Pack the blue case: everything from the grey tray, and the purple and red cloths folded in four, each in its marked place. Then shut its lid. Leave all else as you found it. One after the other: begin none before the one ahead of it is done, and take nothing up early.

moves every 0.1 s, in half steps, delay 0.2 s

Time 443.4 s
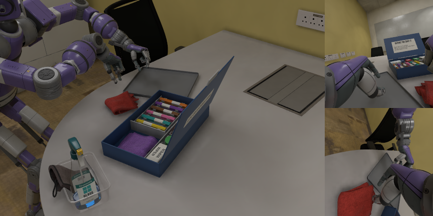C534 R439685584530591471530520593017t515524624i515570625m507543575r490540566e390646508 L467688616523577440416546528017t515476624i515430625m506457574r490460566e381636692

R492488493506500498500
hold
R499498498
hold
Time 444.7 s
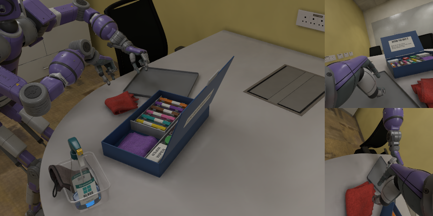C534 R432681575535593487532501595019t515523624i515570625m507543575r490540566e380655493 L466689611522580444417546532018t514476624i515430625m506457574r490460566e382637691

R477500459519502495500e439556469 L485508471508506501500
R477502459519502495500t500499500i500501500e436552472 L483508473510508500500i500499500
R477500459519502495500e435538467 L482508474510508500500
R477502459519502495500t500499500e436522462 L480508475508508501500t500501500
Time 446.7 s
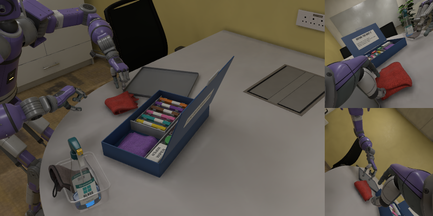C534 R408684533553574542536435567025t515519624i515575625m507543575r490540566e310666461 L440697586504595470437526573022t515479624i515427625m506457574r490460566e392642684

R493502488506500498500 L488502494503506500500
R497500497
hold
R500500500
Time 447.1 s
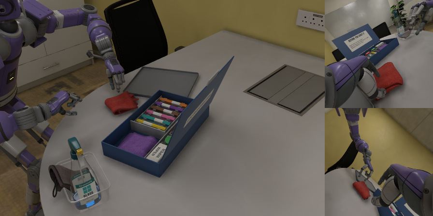C534 R405684528555569547535429561025t515519624i515575625m507543575r490540566e303669463 L436698584502597474443522579023t515479624i515427625m506457574r490460566e394642683

hold
L501506502
L500512500
L500520500501500502500
L500524500
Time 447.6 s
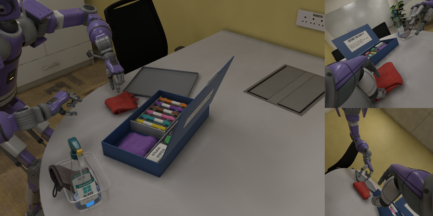C534 R404684528555569547535429561025t515519624i515575625m507543575r490540566e303669463 L436698584502597474443522579023t515479624i515427625m506457574r490460566e394642683

L500526500
L500528500
L499528498
L497526500
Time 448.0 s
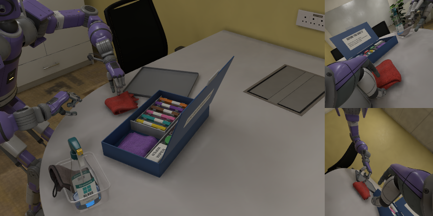C534 R405684528555569547535429561025t515519624i515575625m507543575r490540566e303669463 L436703584501597475443521579023t515479624i515427625m506457574r490460566e394644683

L498520501
L501516502
hold
L500504500i499500500
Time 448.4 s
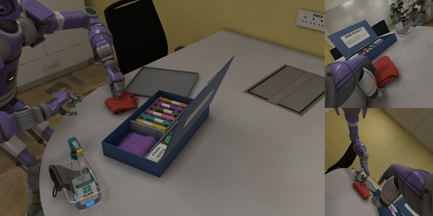C534 R405684528555569547535429561025t515519624i515575625m507543575r490540566e303669463 L435708584501597475443521579023t515479624i515427625m506457574r490460566e394646682

hold
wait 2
L502502499499500498500t500499500i500502500
L502502499495500497500t501494499i501507499m500500499r500500499
L502502499495500497500t500499500i500501500m500500501r500500501
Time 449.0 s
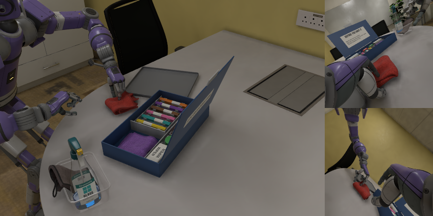C534 R404684528555569547535429561025t515519624i515575625m507543575r490540566e303669463 L436709584501597475443522579023t515479624i515426625m506457574r490460566e394646682

L503502497495500497500t500497500i500503500m500499500r501500500
L502502496495500497500t501486497i502515497m500500498r500500498
L502502496495500497500t500498501i500503501m500499500r500500499
L503502497495500497500t499499501i499502501m500500501r500500501
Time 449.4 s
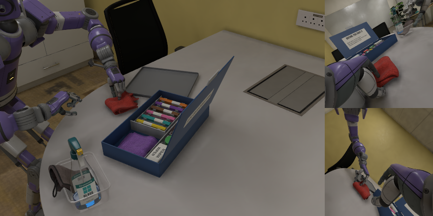C534 R404684528555569547535429561025t515519624i515575625m507543575r490540566e303669463 L436709583504596471443526578019t515477624i515429625m506457574r490460566e394647682

L503502497493500495500t500496500i500505499m500500501r500500501
L502504499493500495500t502477492i503523491m500500497r500499498
L502504499492500493500t504463484i506535483r500500497
L503502497491500495500t504468484i507531483m500500497r500500497
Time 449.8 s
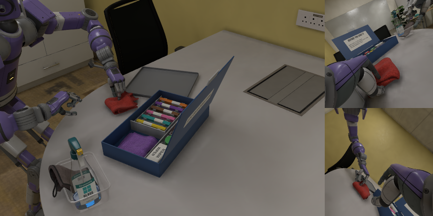C534 R404684528555569547535429561025t515519624i515575625m507543575r490540566e303669463 L437709582507594467444531577011t515471624i515435625m506456574r490460566e393648682

L502502499491500495500t503471486i506529485m500500497r500500497
L502502499t502474487i505527486m500500497r500500497
Lt502477490i505524489m500500497r500500497
Lt501482493i504520492m500500497r500500497
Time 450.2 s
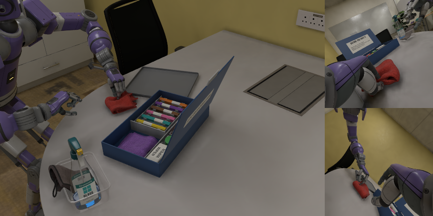C534 R404684528555569547535429561025t515519624i515575625m507543575r490540566e303669463 L437709582510592462446538575000t517461622i516443623m507456570r490459562e391650683

Lt500489497i502513496m500500497
Lt500490497i502512496m500500497r500499497
Lt500487496i502514495m500500497
Lt500486495
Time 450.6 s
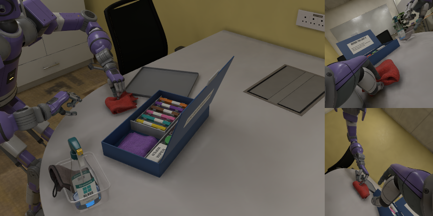C534 R404684528555569547535429561025t515519624i515575625m507543575r490540566e303669463 L437709582511591461446539575000t517463623i516443624m507456566r490459558e391650683

L502498499t500485495m500499498r499499499
L502492499i503515494
L502486499r500498499
L502480499
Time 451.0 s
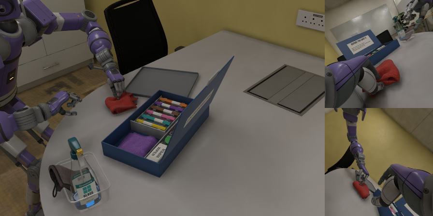C534 R404684528555569547535429561025t515519624i515575625m507543575r490540566e303669463 L437708581511591461446538575000t517463623i516443624m507455563r490458556e391650683

L503478497503500500500
L502478496
L500478497
L502478499
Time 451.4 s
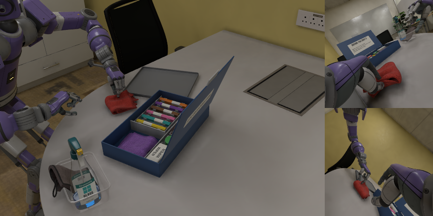C534 R404684528555569547535429561025t515519624i515575625m507543575r490540566e303669463 L438705581511592462446537575000t517463623i517443624m507455563r490456555e391648684

L502480499
L502486499501500502500
hold
hold
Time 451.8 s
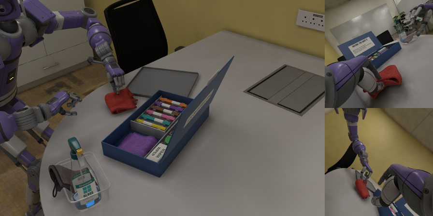C534 R405684528555569547535429561025t515519624i515575625m507543575r490540566e303669463 L438700581511592462446537575000t517463623i517443624m507455563r490456555e392646684

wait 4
L500498500
L500492497
L502484496
L505474493501500502500
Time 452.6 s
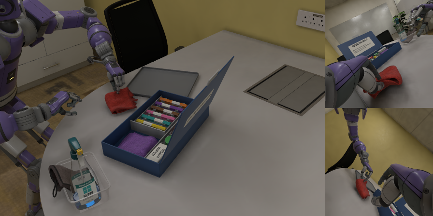C534 R405684528555569547535429561025t515519624i515575625m507543575r490540566e303669463 L438700581510592463445537575000t517463623i517443624m507455563r490456555e392646684

L507466492
L507462489504500502500
L507462489e514484492
L507462487501498502500
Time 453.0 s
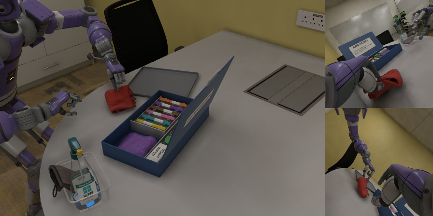C534 R405684528555569547535429561025t515519624i515575625m507543575r490540566e303669463 L439695580510592463445536576000t517463623i517443624m507455563r490456555e393644683

L507464487501498502500
L507464487503498503500
L509464485
L509464483501498502500
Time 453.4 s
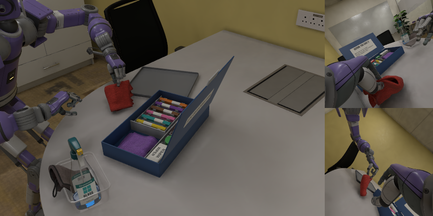C534 R405684528555569547535429561025t515519624i515575625m507543575r490540566e303669464 L440687577509593465444534576000t517463623i517443624m507455563r490456555e396642682

L509466483503498500500
L508468481503496500500
L507466479501496502500
L505468478501496502500
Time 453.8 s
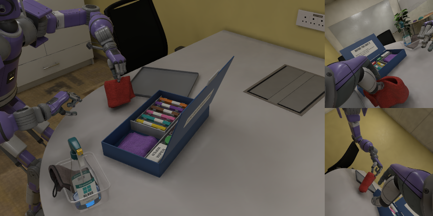C534 R405684528555569547535429561025t515519624i515575625m507543575r490540566e303669464 L442680574508594467443532576000t517463623i517443624m507455563r490456555e399641679

L506470475503494500500
L504470473503494500500
L503470472501494502500
L503472472501494502500
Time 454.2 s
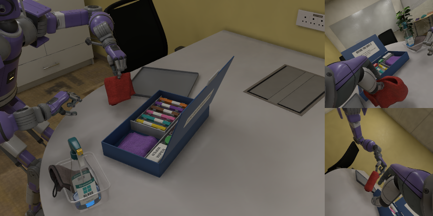C534 R405684528555569547535429561025t515519624i515575625m507543575r490540566e303669464 L443673569508595469440530574000t517463623i517443624m507455563r490456555e404640675

L503472472501494502500e524488473
L502474470501494502500
L502474470501494502500
L501478476501494502500
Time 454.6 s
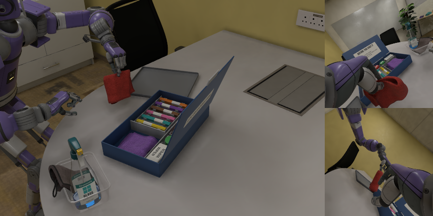C534 R405684528555569547535429561025t515519624i515575625m507543575r490540566e303669464 L444667564508595470436528572000t517463623i517443624m507455563r490456555e409639669

L500484484
L499492493
hold
hold
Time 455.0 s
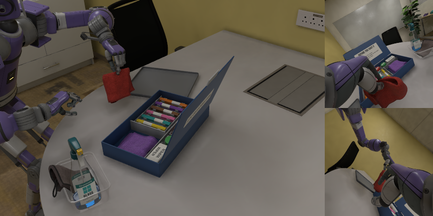C534 R405684528555569547535429561025t515519624i515575625m507543575r490540566e303669463 L444663559508595471433527569000t516463623i517443624m507455563r490456555e413638663

hold
hold
hold
hold
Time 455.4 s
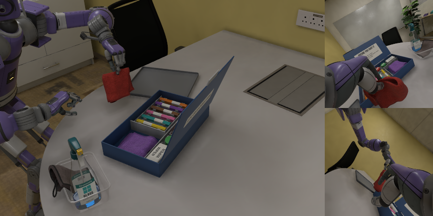C534 R405684528555569547535429561025t515519624i515575625m507543575r490540566e303669463 L444662558509595471433527569000t516463623i517443624m507455563r490456555e413637663

hold
hold
hold
hold
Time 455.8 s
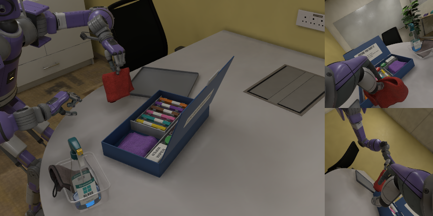C534 R405684528555569547535429561025t515519624i515575625m507543575r490540566e303669463 L444663558509595471433527569000t516463623i517443624m507455563r490456555e413637663

hold
hold
hold
hold
